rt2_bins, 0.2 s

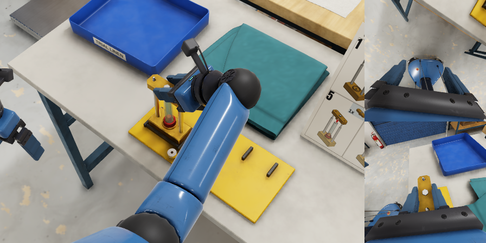R 651 -146 175, 29 74 -60, 93 -37 0, 34. L 444 121 131, 8 -9 -99, -11 -99 9, 94. Base. Camera 108 -373 912, 53 19 -83, 31 -95 -2

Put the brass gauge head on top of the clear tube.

0 128 128 122 128 128 128 196 128 128 128 128 128 128 0 128 128 128
